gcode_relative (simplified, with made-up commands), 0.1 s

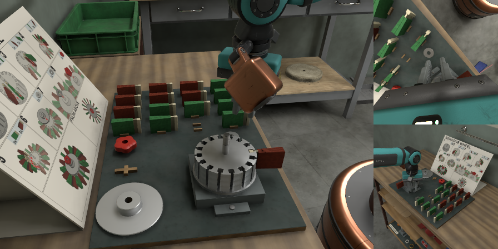R 646 92 95, 0 0 -100, -91 41 0, 22. Camera 755 647 441, 2 -82 -57, -100 -1 -1

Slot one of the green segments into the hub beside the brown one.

G91 G1 X2.9 Y-8.7 Z-3.1 A-0.1 B-0.1 C-9.2 S22.3
